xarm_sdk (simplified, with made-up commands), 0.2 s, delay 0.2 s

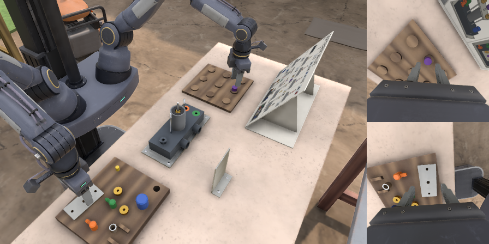R 438 -390 79, 0 0 -100, -99 11 0, 67. L 580 319 71, 0 0 -100, 71 -70 0, 37. Base. Camera 890 -570 806, -36 57 -73, 84 54 1
right.set_servo_cartesian([437.6, -390.1, 79.4, -179.9, 0.0, -96.2])
right.set_gripper_position(516)
left.set_servo_cartesian([580.4, 319.4, 71.4, -180.0, 0.1, 45.2])
left.set_gripper_position(287)
base.move(0.0, 0.0, 0.0)

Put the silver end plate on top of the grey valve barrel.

right.set_servo_cartesian([437.0, -390.3, 61.7, -179.9, -0.5, -96.7])
left.set_servo_cartesian([580.4, 319.3, 71.4, -180.0, 0.1, 45.2])
base.move(-0.3, 0.2, 0.0)
